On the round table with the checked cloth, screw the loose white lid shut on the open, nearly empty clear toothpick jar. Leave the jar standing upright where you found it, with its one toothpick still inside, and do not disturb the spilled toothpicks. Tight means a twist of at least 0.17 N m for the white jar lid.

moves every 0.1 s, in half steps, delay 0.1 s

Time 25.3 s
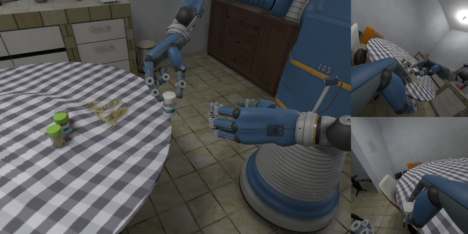C537 R499603414525572435407500464022t528544698i528610699m511572601r481569590e549539573 L548607400469531590594498533070t527474698i537377700m507377700r478376694e694560304

R532488524498470500500 L506516534526500510500e504642512
R532490522498470500500 L504516534526500510500e502638518
R532492524498468498500 L504516536526500510500
R532492526500464498500 L504518540526500510500
R536492528500458498500 L504518542528500512500
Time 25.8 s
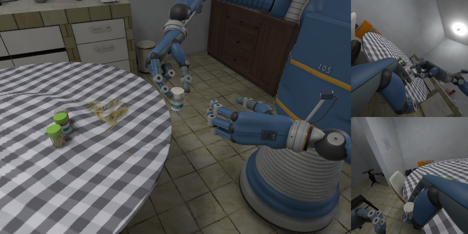C537 R506602419538572442416500446022t528544698i528610699m511572601r481569590e550545578 L548609408469515594595499531070t527474698i537377700m507377700r478376694e696584306

R538490528498452500500 L504518540528498510500
R546490532498444500500 L504512526522498508500
R554488534498436498500 L504506514
R560488538498430498500
R564488538498426498500
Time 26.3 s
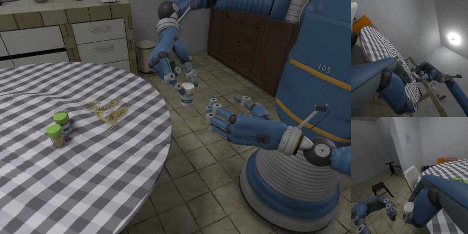C537 R515601426555573459440500420022t528544698i528610699m511572601r481569590e548556577 L548611413469501595595500531070t527474698i537377700m507377700r478376694e697607312

R564488538498424498500t503522495e476542408
R566486538498424498500
R566486536498424496500
R568488536500424496500
R566488534500426498500
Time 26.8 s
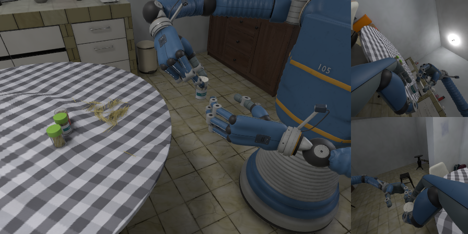C537 R526600434567572486480499402022t529544698i528610699m511572601r481569590e545563565 L548612414468500595595500532070t527474698i537377700m507377700r478376694e698609313

R562490532502432498500
R544490524502452498500
R526492514502472498500
hold
hold
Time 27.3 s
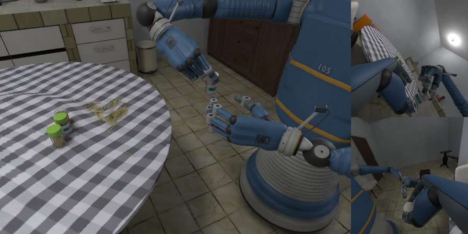C537 R537598441568572513519499402022t529544698i528610699m511572601r481569590e543562550 L549612413468500595595500532070t527474698i537377700m507377700r478376694e698609313

hold
hold
hold
hold
R504498504 L504494502
hold
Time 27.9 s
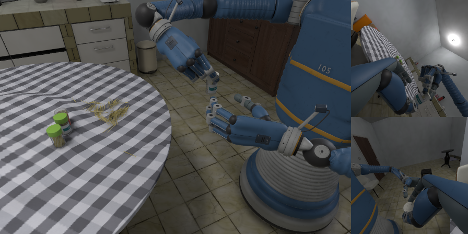C537 R537598441569571514521499402022t529544698i528610699m511572601r481569590e543562548 L549612413468500595595500532070t527474698i537377700m507377700r478376694e698609313

hold
hold
hold
L490500536
L478500568t500497500i500503500m500503500r500503500
L470502596t500496500m500501500
